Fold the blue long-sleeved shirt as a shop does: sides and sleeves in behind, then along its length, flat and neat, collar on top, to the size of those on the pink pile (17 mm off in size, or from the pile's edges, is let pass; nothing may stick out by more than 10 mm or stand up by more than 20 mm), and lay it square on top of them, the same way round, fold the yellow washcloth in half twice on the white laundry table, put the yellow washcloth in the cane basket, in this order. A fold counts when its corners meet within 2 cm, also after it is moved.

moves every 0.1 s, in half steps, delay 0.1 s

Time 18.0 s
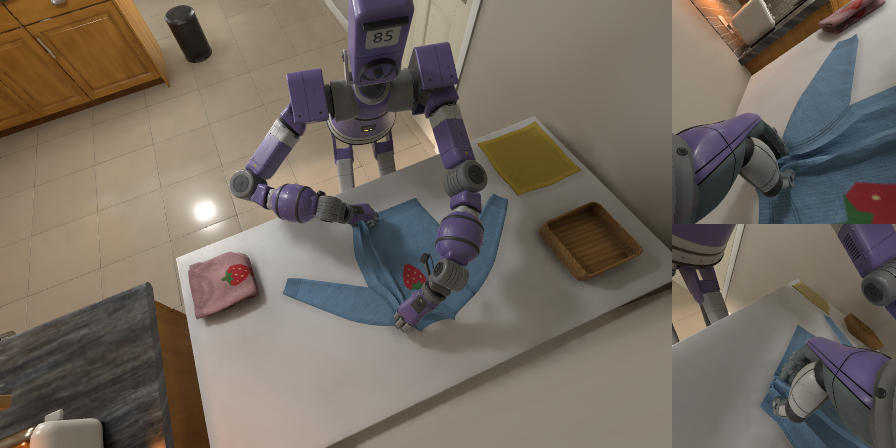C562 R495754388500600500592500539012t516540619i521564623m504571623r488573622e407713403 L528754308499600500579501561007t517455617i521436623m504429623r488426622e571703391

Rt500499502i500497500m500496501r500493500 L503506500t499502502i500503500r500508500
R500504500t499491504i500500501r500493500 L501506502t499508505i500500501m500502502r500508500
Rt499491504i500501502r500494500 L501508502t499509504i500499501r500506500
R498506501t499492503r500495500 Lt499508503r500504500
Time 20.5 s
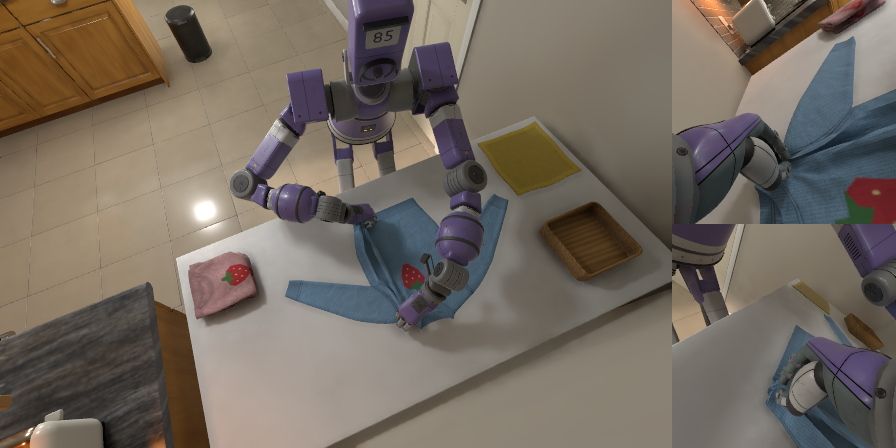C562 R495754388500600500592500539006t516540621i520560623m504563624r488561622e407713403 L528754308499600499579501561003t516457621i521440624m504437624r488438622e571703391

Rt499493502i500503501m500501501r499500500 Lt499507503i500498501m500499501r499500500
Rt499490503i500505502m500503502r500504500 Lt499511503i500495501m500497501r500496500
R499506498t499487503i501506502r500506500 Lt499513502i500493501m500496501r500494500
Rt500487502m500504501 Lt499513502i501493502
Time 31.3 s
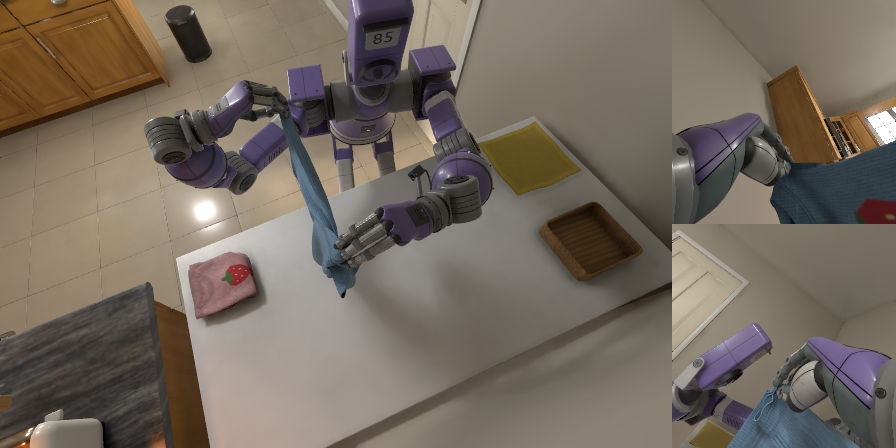C562 R456617383575558531553418523000t514546621i525552624m504558625r488552622e411675388 L490617304414535463521591537000t515453621i522446625m504447624r488450622e556664387

R498496501r500499500
Ri499482492
hold
Rt509526486i500481491
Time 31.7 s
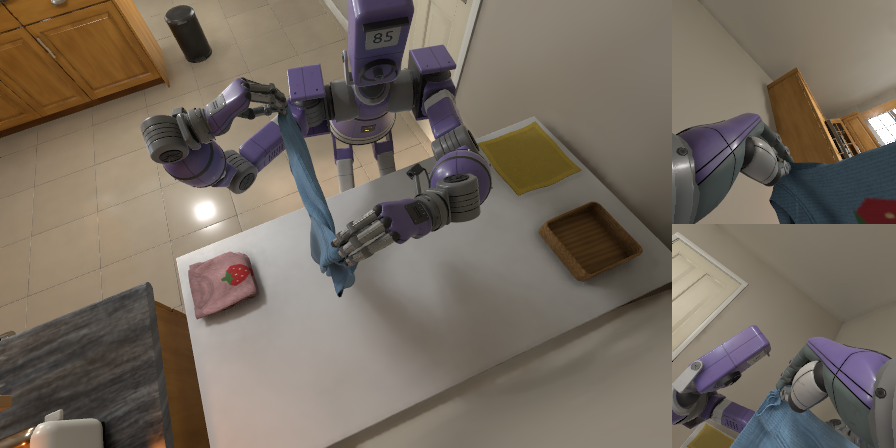C562 R456616383575558532553418522000t511547620i524550623m504560626r487552622e411675388 L490616304413534463520591536000t515453621i522446625m504447624r488450622e555663387

Ri496486493m500486494
Rr500499499
Rt508526486i497485493r500498499
Ri497485492
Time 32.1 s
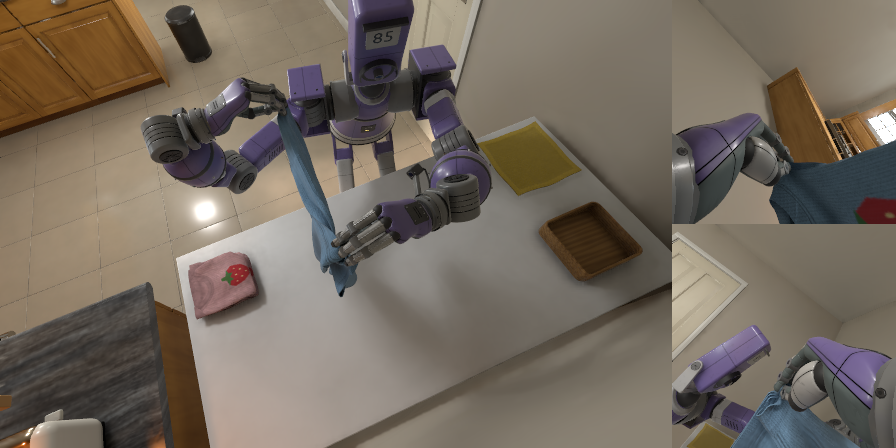C562 R456616383575558532553418522000t510548620i522550624m503560626r487552622e411675389 L490616304413534463520591536000t515453621i522446625m504447624r488450622e555663387

Rm502485493
Rr500498500
hold
hold
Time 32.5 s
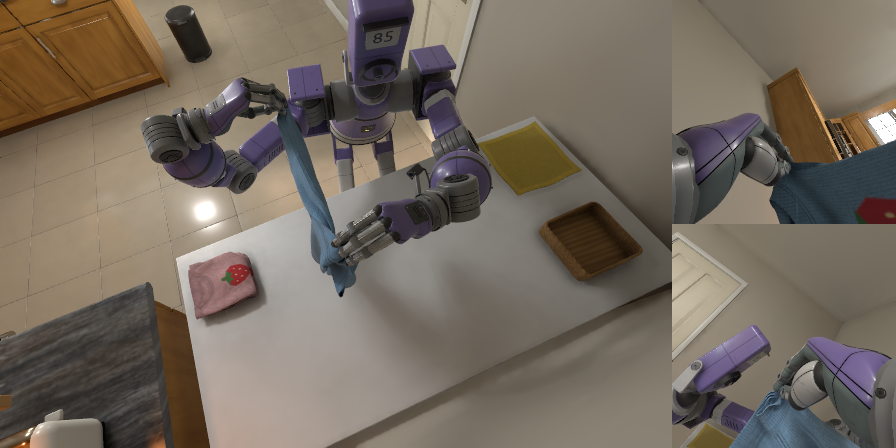C562 R456616383575558532553418522000t511548621i523549623m503560627r487551622e411675389 L490616304413534463520591536000t515453621i522446625m504447624r488450622e556663387

hold
hold
hold
hold
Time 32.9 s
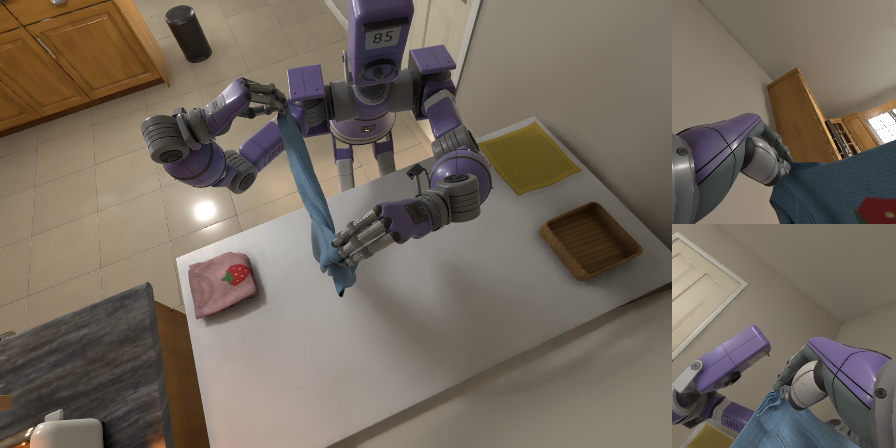C562 R456616383575558532553418522000t511548621i523549623m503560627r487551622e411675389 L490616304413534463520591536000t515453621i522446625m504447624r488450622e556663387

hold
hold
hold
hold
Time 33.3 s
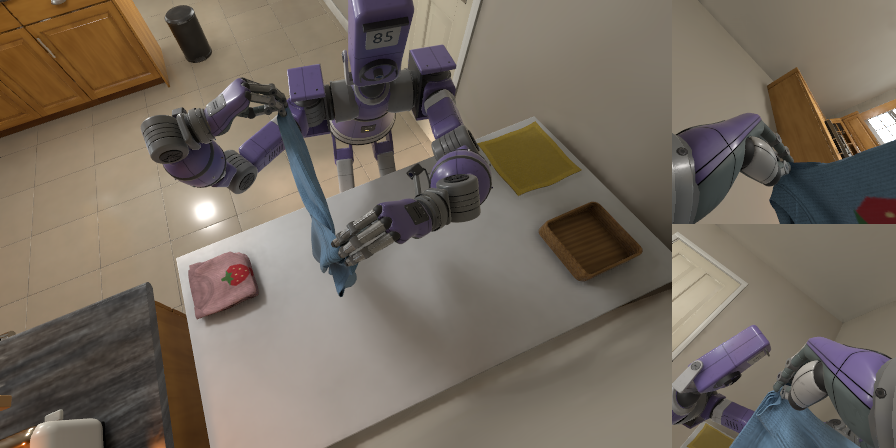C562 R456616383575558532553418522000t511548621i523549623m503560627r487551622e411675389 L490616304413534463520591536000t515453621i522446625m504447624r488450622e556663387

hold
hold
hold
hold
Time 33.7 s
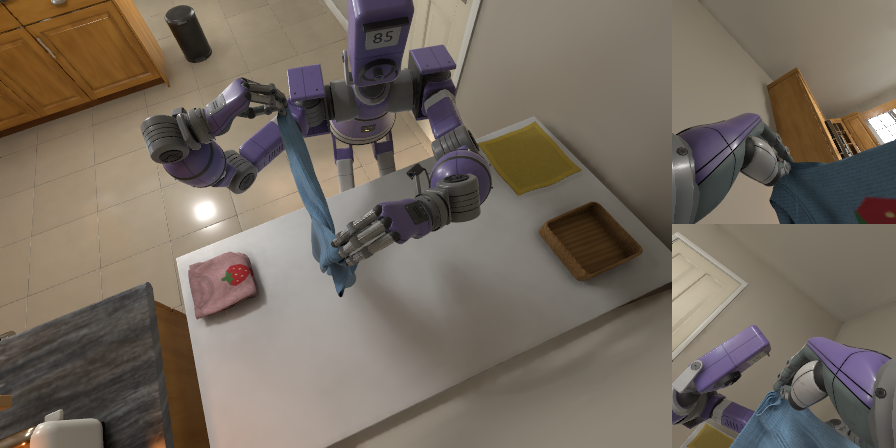C562 R456616383575558532553418522000t511548621i523549623m503560627r487551622e411675389 L490616304413534463520591536000t515453621i522446625m504447624r488450622e556663387

hold
hold
hold
hold
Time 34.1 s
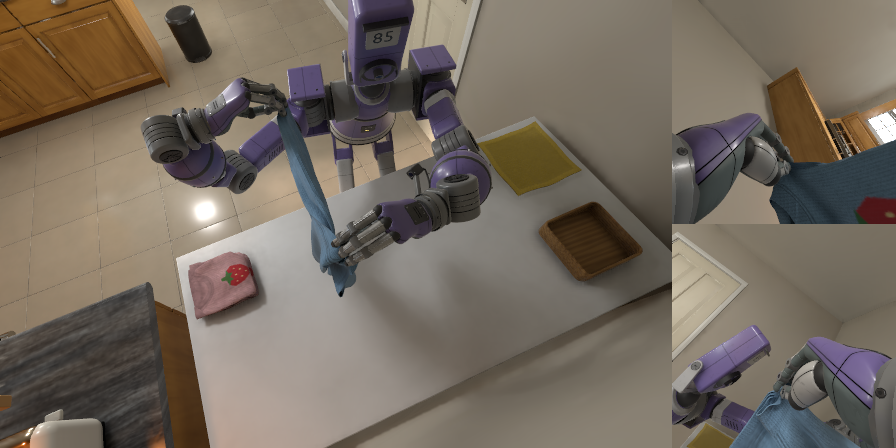C562 R456616383575558532553418522000t511548621i523549623m503560627r487551622e411675389 L490616304413534463520591536000t515453621i522446625m504447624r488450622e556663387

hold
hold
hold
hold
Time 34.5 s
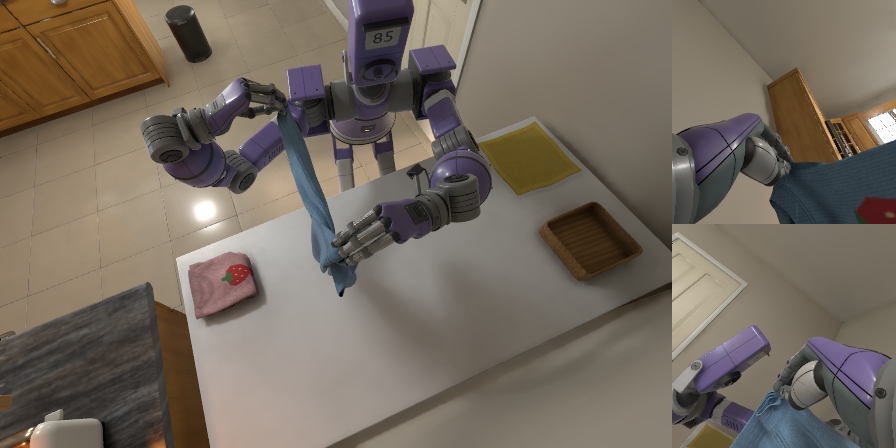C562 R456616383575558532553418522000t511548621i523549623m503560627r487551622e411675389 L490616304413534463520591536000t515453621i522446625m504447624r488450622e556663387

hold
hold
hold
R503514500498500501500 L504514502502500499500
R508528501 L508528504503500498500e530524497
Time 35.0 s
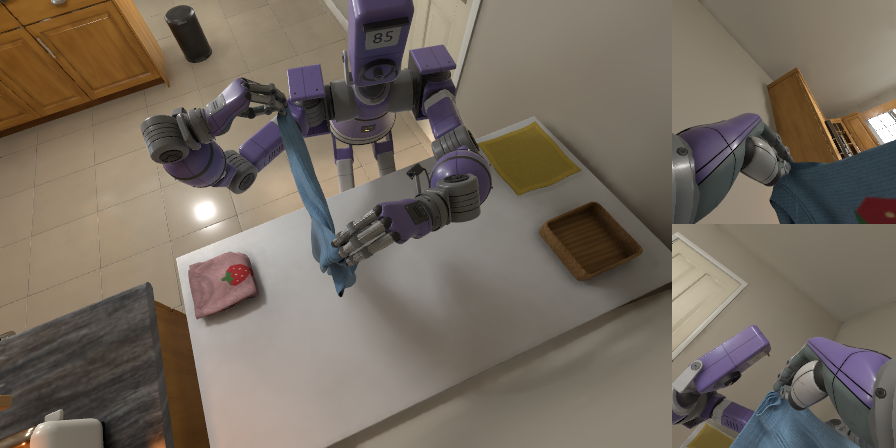C562 R456618383575558531553419523000t511548621i523549624m503560627r487551622e411676389 L490618305414535464521590537000t515453621i522446625m504447624r488450622e556664387

R512534503498498504500 L512536503502500496500e536524498
R512534506 L514534505502500496500
R513532508499500506500 L515532506502500496500
R515532506499500506500 L515530506502500496500
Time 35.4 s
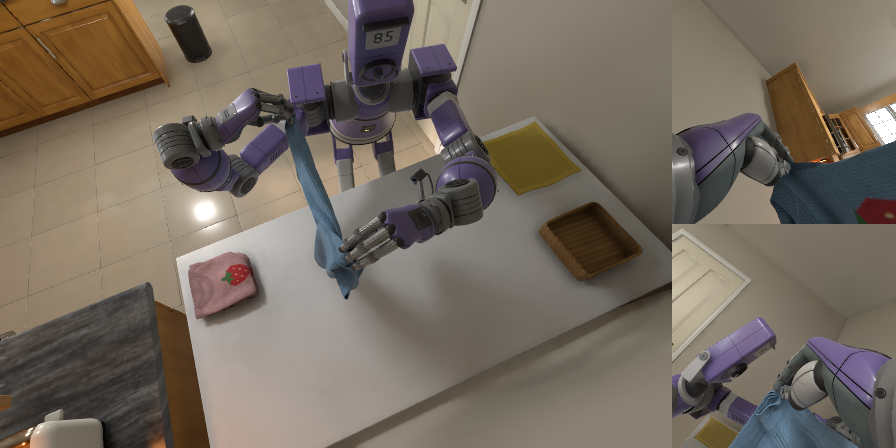C562 R459626384573561531556421524000t511548621i523549623m503560627r487551622e410682390 L493626306415538464524589539000t515453621i522446625m504447624r488450622e564670387

R518530507498500504500 L518532507
R519530508496500505500 L519532508502500496500
R520532510498500507500e504522499 L522532509
R522532509498500507500e514530495 L522530509502502496500
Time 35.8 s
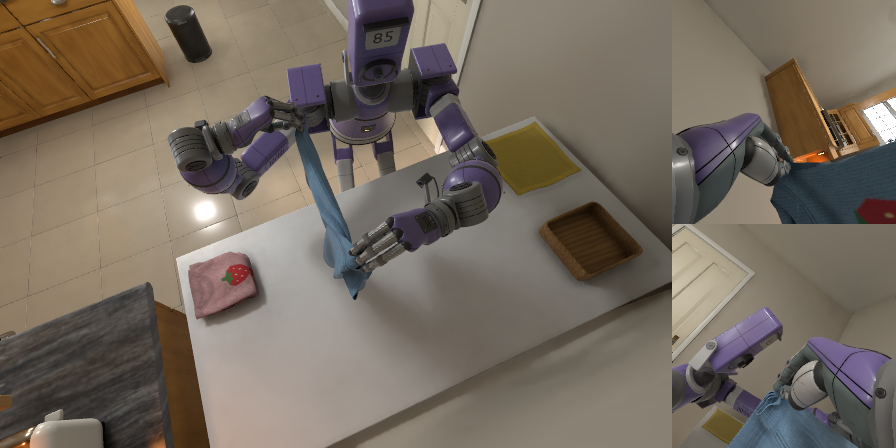C562 R463633386570564530559424525000t511548621i523549623m503560627r487551622e410687390 L497633308416541464526588540000t515453621i522446625m504447624r488450622e570676387

R524532509 L523532510502502496500
R526532511498500504500 L526532511502500496500
R527532512498500507500 L527532512502500496500
R527530512498500507500 L527532512502500496500
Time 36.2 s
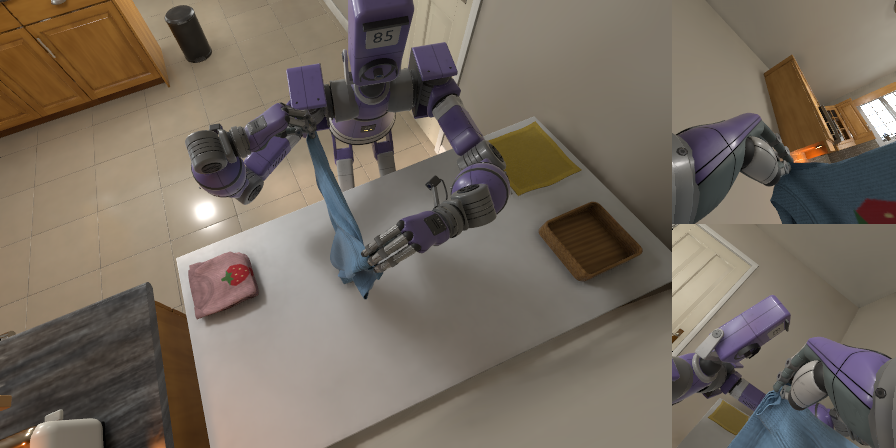C562 R468639388568567529562426526000t511548621i523549623m503560627r487551622e411692390 L502639310417544465528587541000t515453621i522446625m504447624r488450622e577681389

R528530514496500505500 L528530511501500494500
R530532513496500505500 L531530511502502493500
R532532513499500506500 L532532513
R534530515499498506500 L534532515502500496500
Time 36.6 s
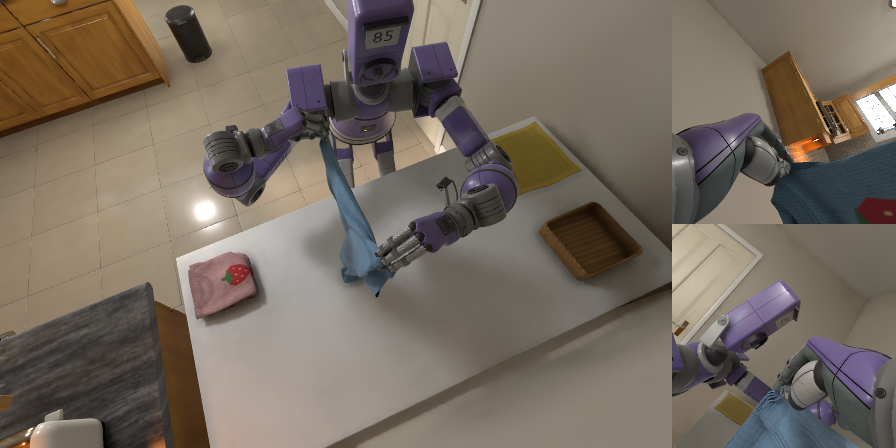C562 R475646391565571527565429528000t511548621i523549623m503560627r487551622e411697391 L509646313419547466532585542000t515453621i522446625m504447624r488450622e584686392

R535530516496500505500 L534530515504500495500
R537532515496500505500 L534530515504500495500
R538532517498500507500 L537532515502500496500
R539530515498500507500 L539532515501500494500
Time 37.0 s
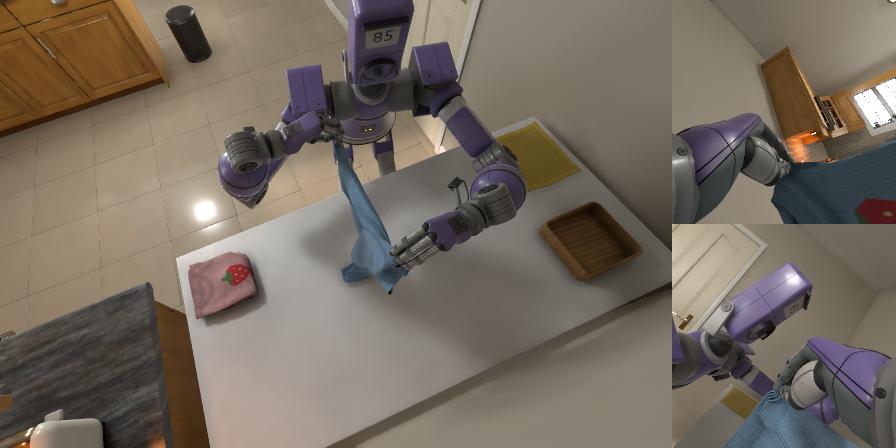C562 R483654394562574526568433530000t511548621i523549623m503560626r487551622e413700391 L517653316421551466535583544000t515453621i522446625m504447624r488450622e591691396

R539530515498500507500 L539532515501500494500
R541532517498500507500 L541532517504502495500
R542532518496500505500 L541532517504502495500
R542532518496500505500e504508499 L541532517502500493500
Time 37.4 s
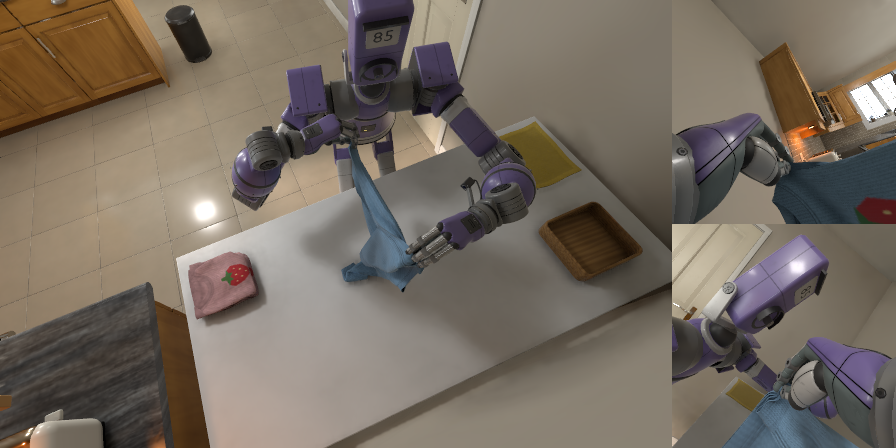C562 R492661398558578525571437531000t511548621i523549623m503560626r487551622e415702390 L526661320423554468538581545000t515453621i522446625m504447624r488450622e597695400

R542532518498500507500t508526485 L541532517
R542532518498500507500 L542532518502500496500
R545532519496500505500 L543532517504500495500
R545532519496500505500 L543532517502502493500
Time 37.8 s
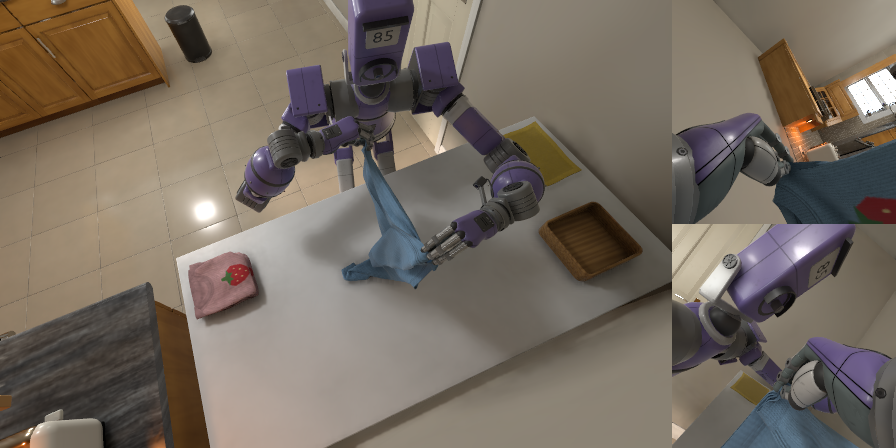C562 R501668402554581523574441532000t511548621i523549624m503560626r487551622e418704389 L535668323425558468541579546000t515453621i522445625m504447624r488450622e603699406

R545532519498500507500 L543534517502502493500
R542532518498502507500 L541532517504500495500
R542532518496502505500 L541532517504500495500
R542534518496500505500 L542534518502500496500e526508531
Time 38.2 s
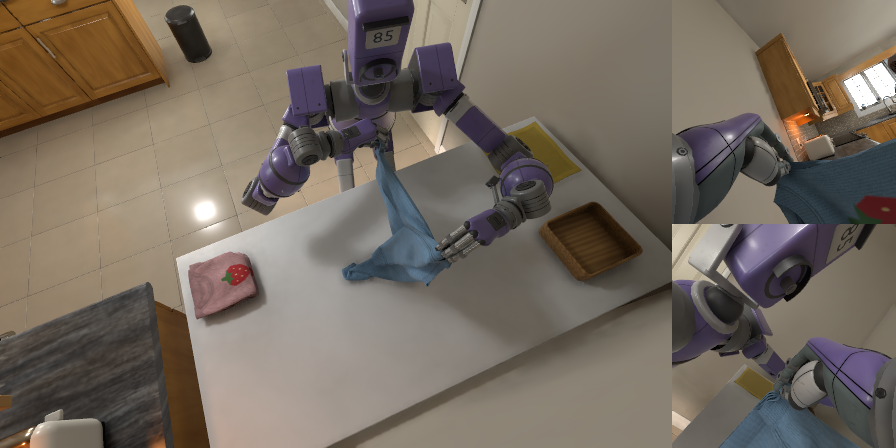C562 R512676407549584521577446534000t511548621i523549624m503560626r487551622e422705387 L545676328428562470545576548000t515453621i522445625m504447624r488450622e608702412

R543534517498500507500 L542534518501500494500
R542534516498500507500 L541534517502500493500
R542534518498500507500 L541536517504500495500
R539534518498500507500 L539534515504500495500
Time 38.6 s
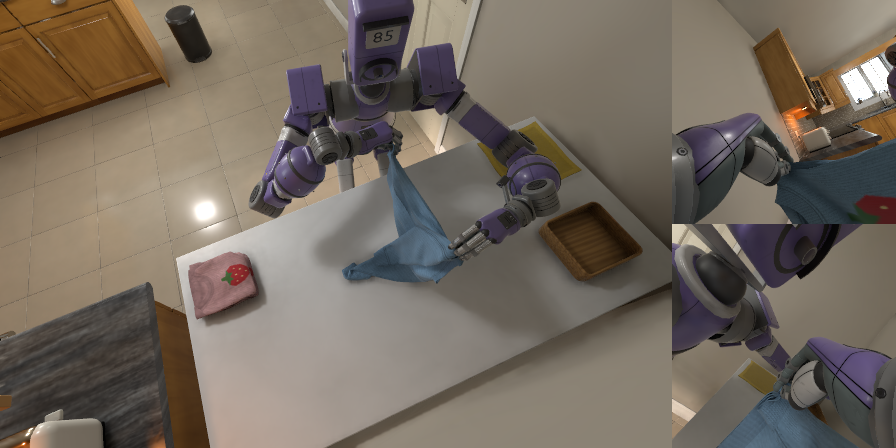C562 R521684410545587519580451535000t511548621i523549623m503560626r487551622e428705384 L554684332430565470547573549000t515453621i522445625m504447624r488450622e613704419

R539536518496500505500 L539536515502500493500
R538536517496500505500 L538538517502500493500
R538536517496500508500 L538536517502500493500
R539536515496500508500 L537536515502502493500
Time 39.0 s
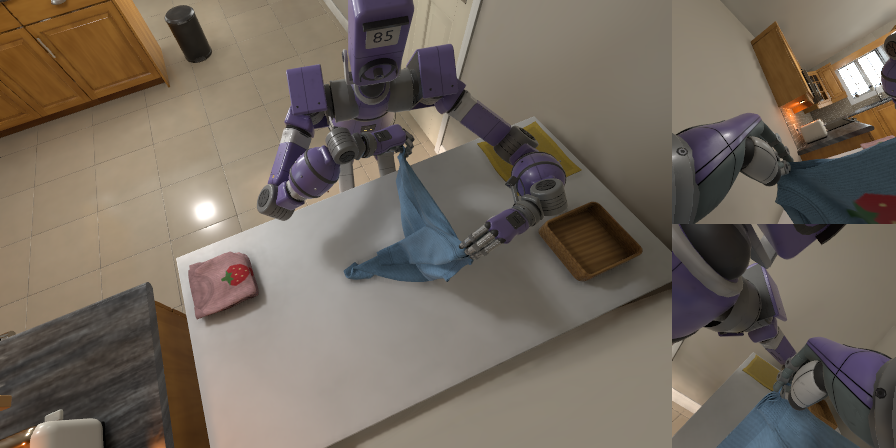C562 R529692414540590517583457536000t511548621i523549623m503560626r487551622e435707382 L563692336434569471551570550000t515453621i522445625m504447624r488450622e616706425

R538536517496502508500 L538536514504502495500
R538536517496502508500 L537536515504500495500
R538536517498500507500 L538536517504500492500
R538534517496500505500 L537536515502500493500e514496522
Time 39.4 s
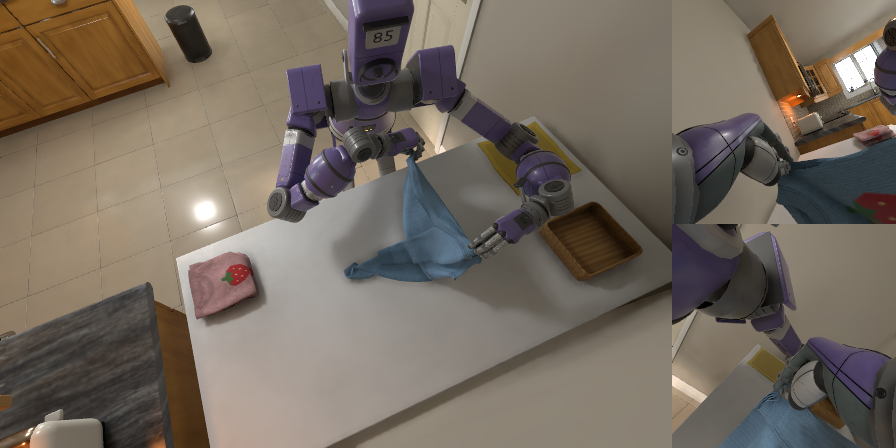C562 R536700417535592515585462536000t511548621i523549623m503560626r487551622e443708380 L570699339436572473554567551000t515453621i522445625m504447624r488450622e618708429

R538536517495500506500 L537538515502500493500
R537532515496500508500 L534534515502500493500t505473484
R522518509 L520518507502500496500
R505506504 L507506502
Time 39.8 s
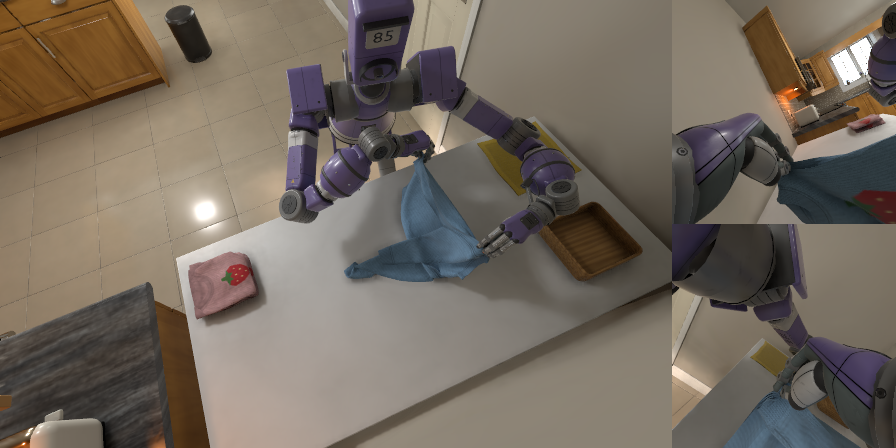C562 R544706420530594513587467537000t511548621i523549623m503560626r487551622e451709379 L577706341439575474557564552000t515453621i522445625m504447624r488450622e620707434

hold
hold
R500500500
hold
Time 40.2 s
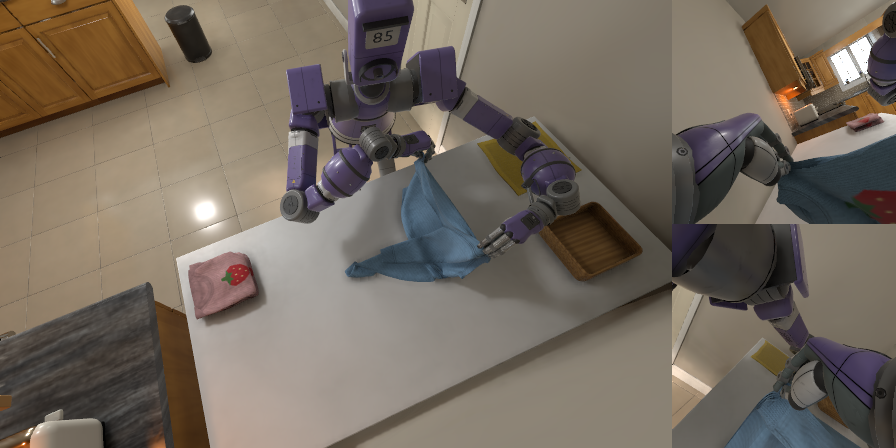C562 R543706420531594513587467537000t511548621i523549623m503560626r487551622e451709379 L577706341439575475557564552000t515453621i522445625m504447624r488450622e620707434

hold
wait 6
R503502500 L501502502
R516516505500502503500 L515516506500500497500
R531530514498502507500 L528528511502500493500
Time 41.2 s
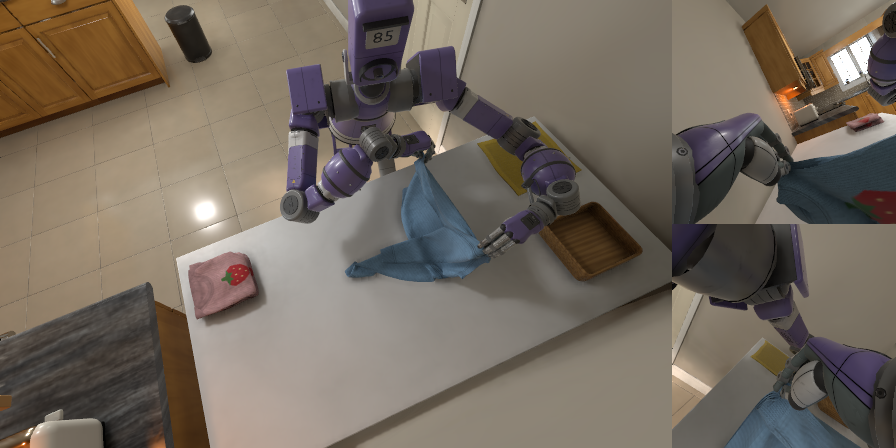C562 R545708420530595513587467537000t511548621i523549623m503560626r487551622e452709379 L578708342440576475557563552000t515453621i522445625m504447624r488450622e621708434

R538534517498500507500 L535534513502500493500
R537534515496500505500 L535536516502500493500
R535534516496500505500 L534534515502500493500
R537534515496500508500 L532532513502500493500
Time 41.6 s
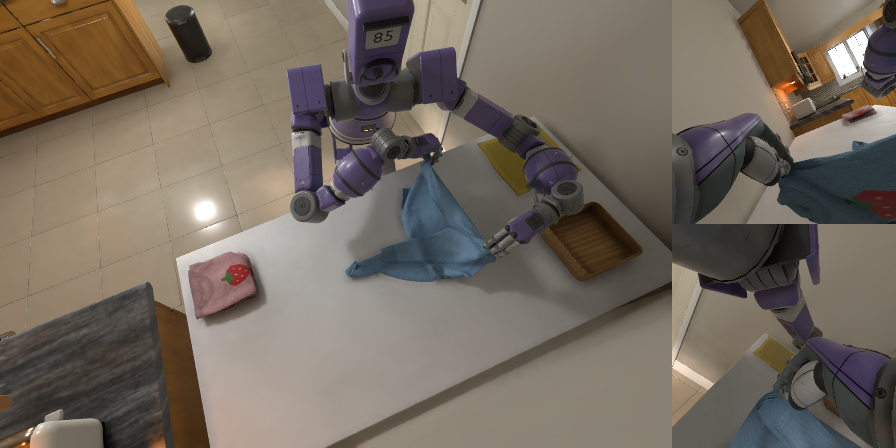C562 R553715424525596511588473538000t511548621i523549623m503560626r487551622e461711379 L586715345444579476560559554000t515453621i522445625m504447624r488450622e622708438

R537534515496500508500 L535534513504500495500
R534532515496500505500 L535534513504500495500
R534532515496502505500 L532534513502500493500
R534532515498502507500 L530532513502500493500
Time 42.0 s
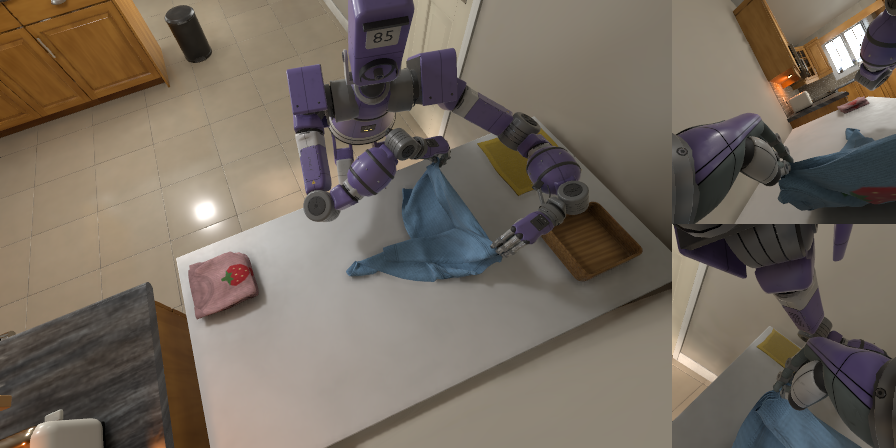C562 R559722427520598508590478538000t511548621i523549623m503560626r487551622e470712381 L593722348447581477562556555000t515453621i522445625m504447624r488450622e623709440

R534532515498500507500 L532532513502500493500
R534532515496500505500e535498506 L534532512502500493500
R532530513496500505500e533484500 L532532513504500495500
R532530513498500507500e533478500 L530532513504500495500
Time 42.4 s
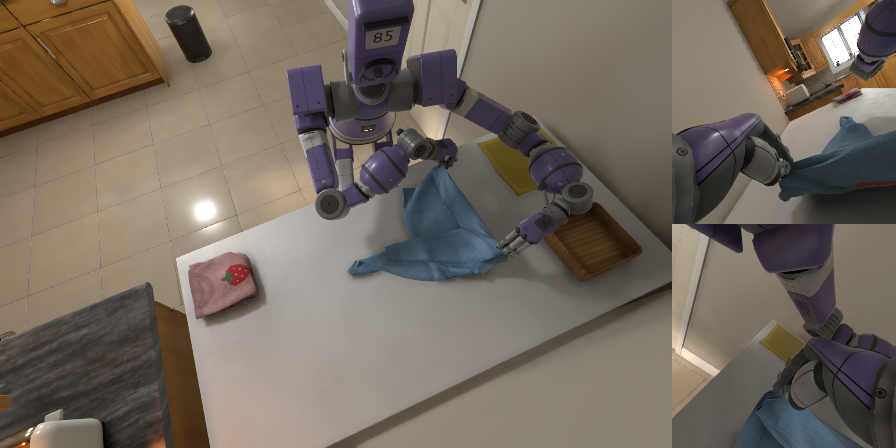C562 R567730430515599506591484538000t511548621i523549623m503560626r487551622e478711382 L601730351451585479565552556000t515453621i522445625m504447624r488450622e623709442

R532530513498500507500e533498510 L530530513502500493500
R531530514496500505500e533512517 L531530511502500493500
R528530514496500505500 L528530511502500496500
R530528513496500505500 L527528509502500496500
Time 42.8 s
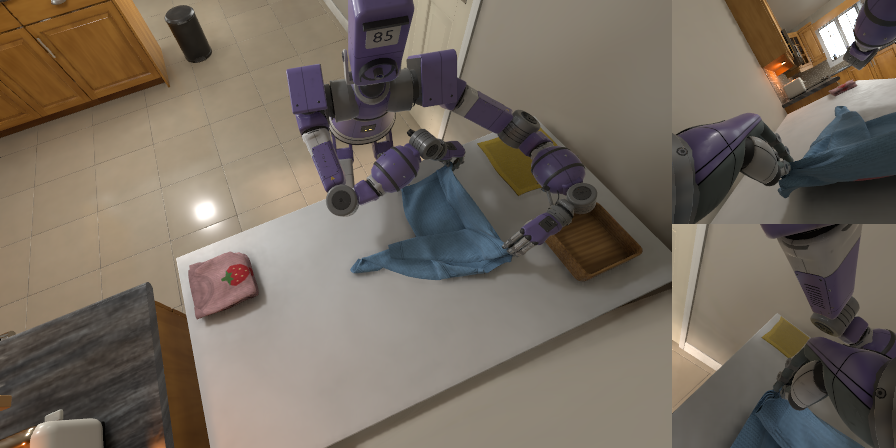C562 R573736433510599504591489539000t511548621i523549623m503560626r487551622e485712385 L607736353454587480567548557000t515453621i522445625m504447624r488450622e623709442

R530528513499500506500 L528528511502500493500
R530528513498500504500 L528528511502500493500
R527526512496500505500 L526526511502500496500
R527526512496500505500 L526526511502500496500
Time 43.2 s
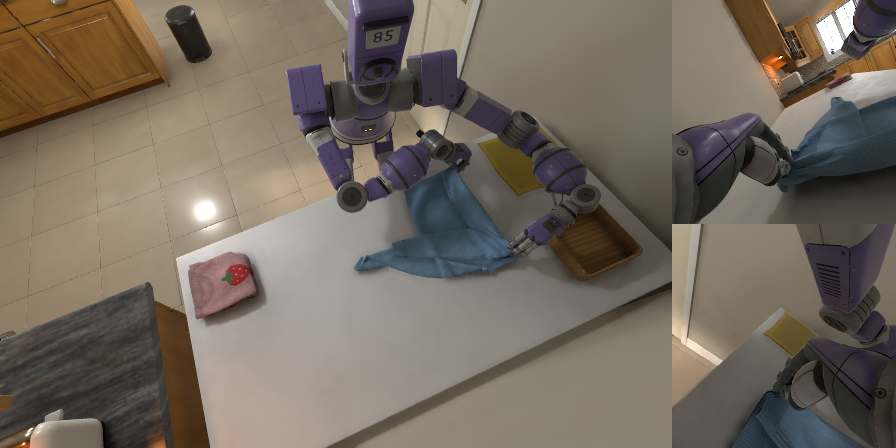C562 R580743435505600502592494539000t511548621i523549623m503560626r487551622e492713389 L614743356457589482569545557000t515453621i522445625m504447624r488450622e623710442

R527526512498500504500 L527526509502500496500
R526524511498500504500 L524524509504500495500
R524524509498500504500 L522524509502500493500
R523522510498500504500 L522524509
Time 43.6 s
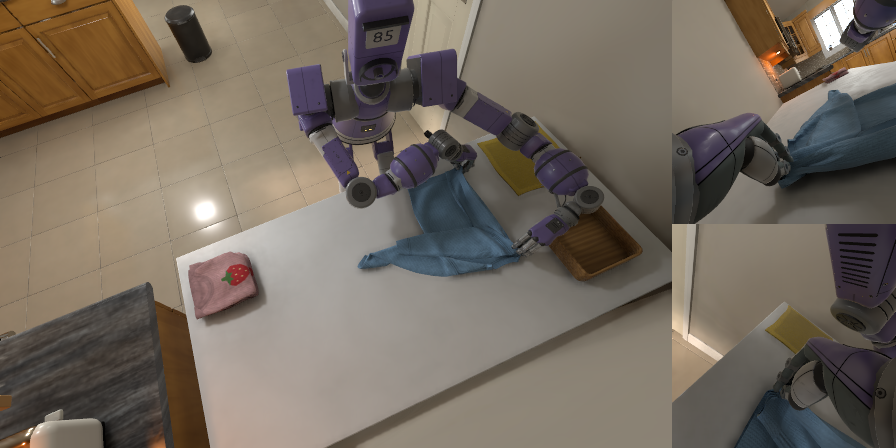C562 R585748438502600501592498539000t511548621i523549623m503560626r487551622e498713393 L619748358460590483570542558000t515453621i522445625m504447624r488450622e622710441

R515514506 L514514505
hold
L500500500
hold
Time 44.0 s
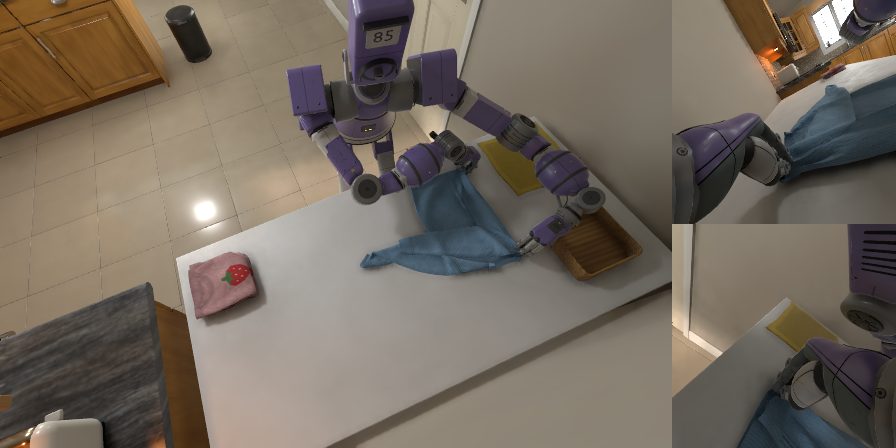C562 R588751439501600500592499539000t511548621i523549623m503560626r487551622e500713394 L621750359461591483570541558000t515453621i522445625m504447624r488450622e622710440

hold
Lt505473485
Rt507517491i497490495m501488494r500501499 Lt504482490i498515493m501505497r500498500
Rt505501500i498500499m501494497r500505500 Lt502498499i499505498m501500500r500494500
Rt504488504i499508502m501498499r500508500 Lt501511503i499497500m500496501r500492500
Rt505486504i499509502r501507500 Lt501513503i499496500m500495501r500493500
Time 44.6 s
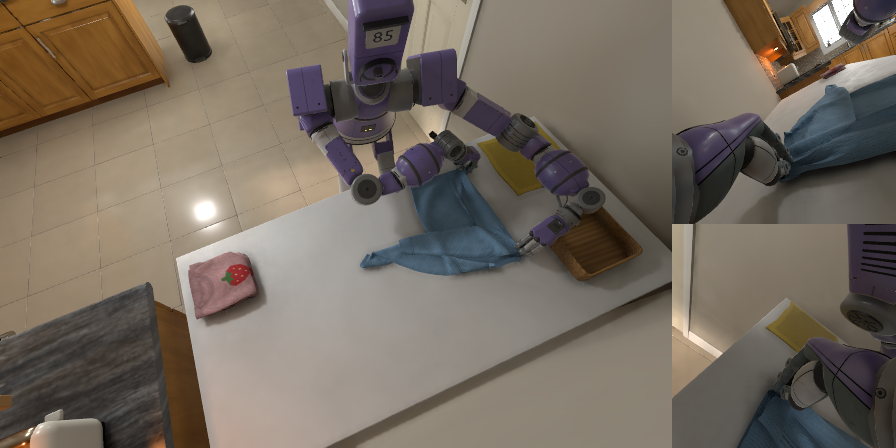C562 R588751439501600500592499539000t510548621i522551624m504561626r487555622e500713394 L621751359461591483570541558000t515455622i522444626m504444625r488445622e622710440

Rt506484504i498509502 Lt501513503
Rt504491502i498505501 Lt500506501
Rt500498500i499501500 Lt500501500
Rt499499500i500502500m500503500r500503500 Lt500502500i500497500m500497500r500497500
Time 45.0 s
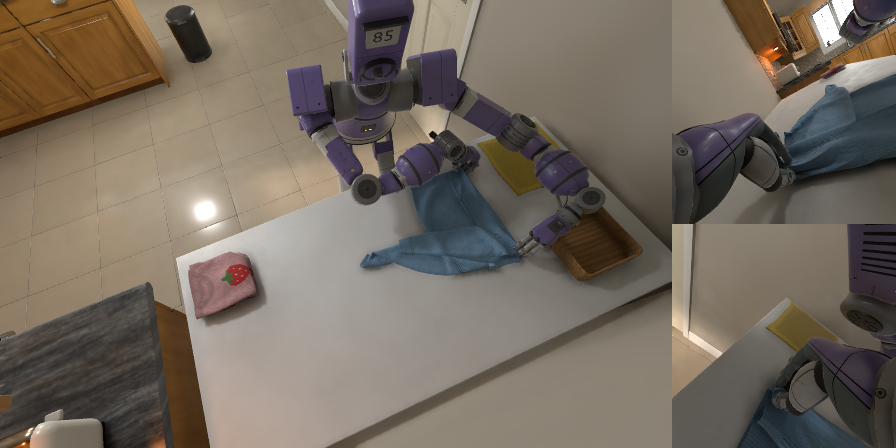C562 R588751439501600500592499539012t516532625i520560626m504558626r488559622e500713394 L621751359461591483570541558010t515466624i521441625m504441625r488441622e622710440

hold
Li500498500
hold
Rt500498500i500501500m500502500r500502500 Lt500503500i500498500m500498500r500497500
Rt500496500i500503500m500504500r500503500 Li500497500m500497500r500497500
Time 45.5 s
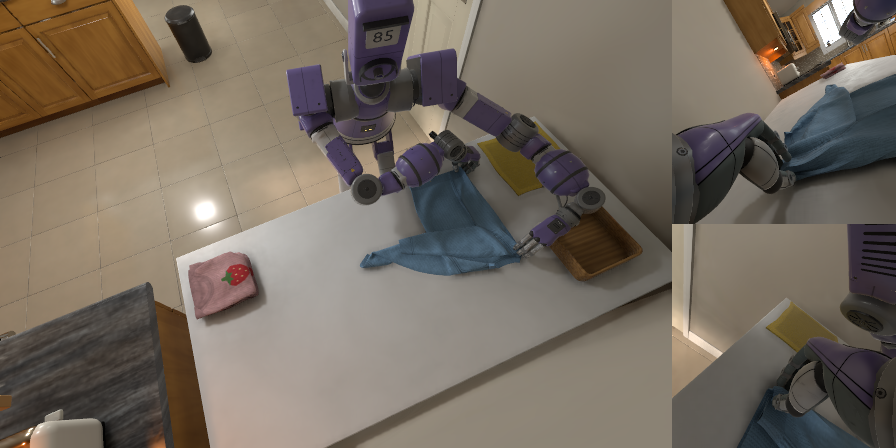C562 R588751439501600500592499539015t515532625i521562626m504562626r488562622e500713394 L621751359461591483570541558015t515469624i521438625m504438625r488438622e622710440

Rt500497500 Lr500497500
hold
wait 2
Rt500498500i500502500m500501500r500502500 Lt500503500i500498500m500498500r500498500
Rt500497500i500503500m500502500r500503500 Li500497500m500497500
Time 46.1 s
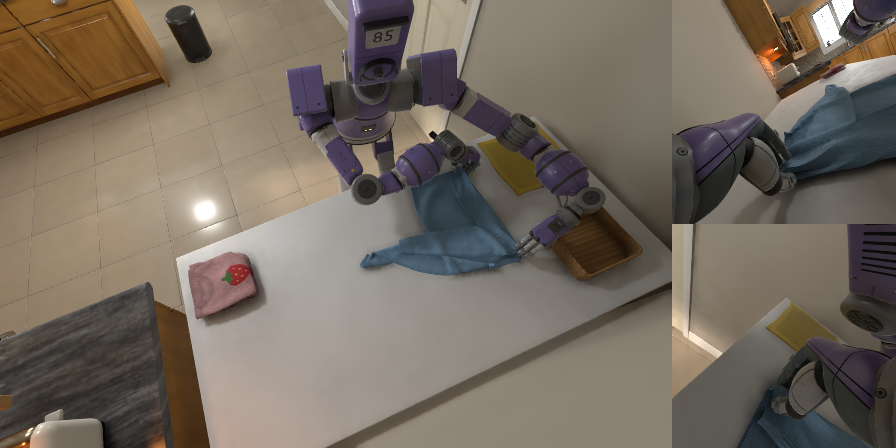C562 R588751439501600500592499539022t515529625i521565626m504566626r488566622e500713394 L621751359461591483570541558022t515472624i521435625m504434625r488434622e622710440

Lr500498500
Lm500499500
R500498500t500498500i500501500m500502500r500501500 Lt500501500i500499500m500499500r500499500
R501488502r500501500 L503494500r500499500
R505478504i500501500r500502500 L507488502t500502500i500498500m500498500r500498500
